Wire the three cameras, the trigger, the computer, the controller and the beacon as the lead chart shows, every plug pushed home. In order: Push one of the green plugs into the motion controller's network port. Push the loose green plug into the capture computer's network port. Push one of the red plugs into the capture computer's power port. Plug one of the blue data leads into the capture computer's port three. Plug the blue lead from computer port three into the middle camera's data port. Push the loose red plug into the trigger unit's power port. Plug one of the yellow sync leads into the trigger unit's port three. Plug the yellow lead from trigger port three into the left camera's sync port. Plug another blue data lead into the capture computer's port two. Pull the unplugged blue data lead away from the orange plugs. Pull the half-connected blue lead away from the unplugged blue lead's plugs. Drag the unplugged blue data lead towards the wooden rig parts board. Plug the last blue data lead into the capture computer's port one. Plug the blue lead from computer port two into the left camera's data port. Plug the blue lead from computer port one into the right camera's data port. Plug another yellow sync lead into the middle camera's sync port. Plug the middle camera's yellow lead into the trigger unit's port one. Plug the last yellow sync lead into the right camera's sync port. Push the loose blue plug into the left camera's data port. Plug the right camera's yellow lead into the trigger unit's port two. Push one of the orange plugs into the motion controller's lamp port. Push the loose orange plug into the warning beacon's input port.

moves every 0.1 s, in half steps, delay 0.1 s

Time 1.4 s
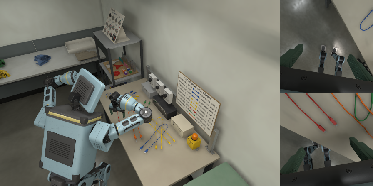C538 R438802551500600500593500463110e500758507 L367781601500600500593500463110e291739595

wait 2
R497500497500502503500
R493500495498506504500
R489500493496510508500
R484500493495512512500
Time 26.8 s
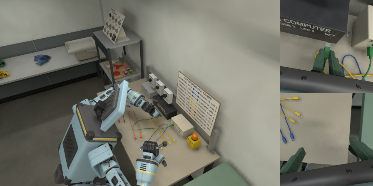C538 R519782428526594523566500425110e481765351 L534815560558576529544500410013e442756589

hold
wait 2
L500500500
L501502502
L510506505498502501500
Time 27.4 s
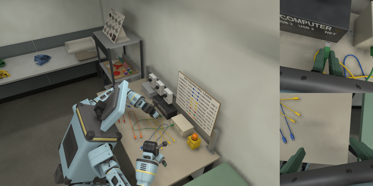C538 R519782428526594523566500425110e481765351 L534816560558576529545500410013e442756589

L518510509
L519508510
L515506508
L514502507
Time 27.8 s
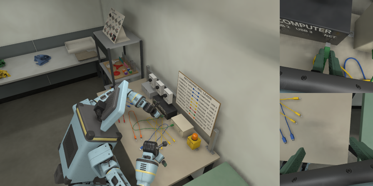C538 R519782428526594523566500425110e481765351 L537817562557577528544500410013e444758588

L516500507
L519500510502500499500
L520504512503500497500
L523504512502500496500
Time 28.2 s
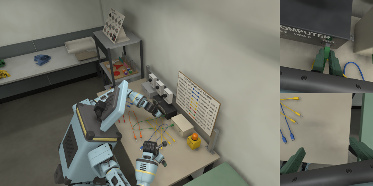C538 R518782428526594523566500425110e481765351 L540817563558577528544500410013e445759586

L524506513502500496500
L520506512
hold
hold
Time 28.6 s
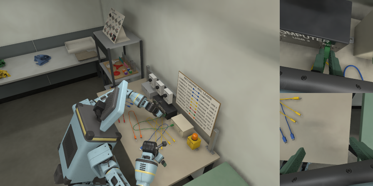C538 R518782428526594523566500425110e481765351 L542818564558576529544500410013e445760586

L511504507
L504502502502500499500
L500500500500500500500e500494500
L499500498498500501500e499488498
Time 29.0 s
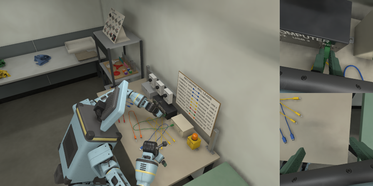C538 R519783428526594523566500425110e481765351 L542818564558576529544501410013e445759586

L499500498e499492498
Re499496498
hold
hold
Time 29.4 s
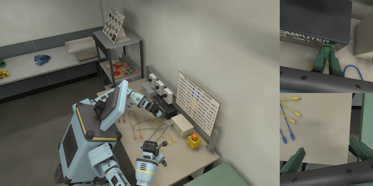C538 R519783428526594522566500425110e481764351 L542818564558576529544500410013e445759586

L499500498500500500516
hold
hold
hold
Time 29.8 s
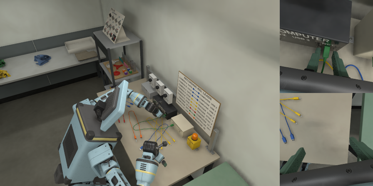C538 R519782428526594523566500425110e481764351 L541818563558576529544500410029e445759586

L497498500
L489490496
L482480491
L473470486
L467466483
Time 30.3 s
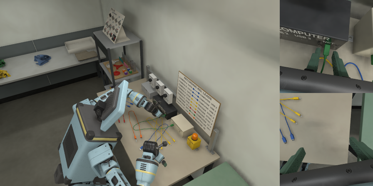C538 R519782428526594523566500425110e481764351 L539815562558576529544500410029e443756588

L473472486
L482482491
L493492495
L499498498
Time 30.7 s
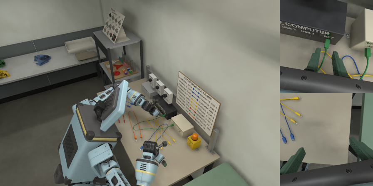C538 R519782428526594523566500425110e481764351 L533810560558576529544500410029e441753589

hold
hold
L500500500
L497498500498502501497
L489490499498506501500e488484508
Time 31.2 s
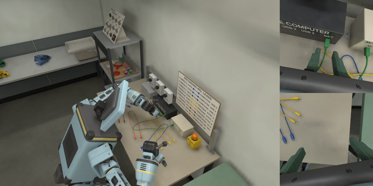C538 R519782428526594523566500425110e481764351 L533809559558577528544500410026e441753590

L475484498500512500500
L456486498500522500500
L442494499500532500500
L436500502500538500500
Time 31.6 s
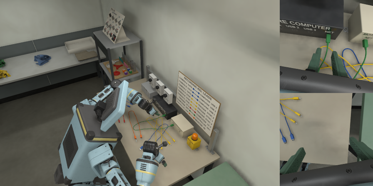C538 R519782428526594523566500425110e481765351 L525807559561577519529500404026e433751597

L435502500500538500500
L433500499498538501500e425502548
L433500499498538501500e426502542
L435500500500538500500e426504536
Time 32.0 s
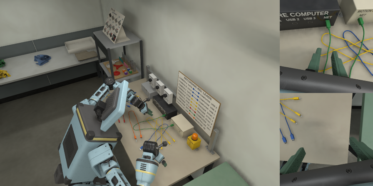C538 R519782428526594523566500425110e481764351 L510807559564577501501500400026e417752608

L432502500500538500500e425506532
L432500500498538501500e424508528
L432500500498538501500e423506523
L432502500500538500500
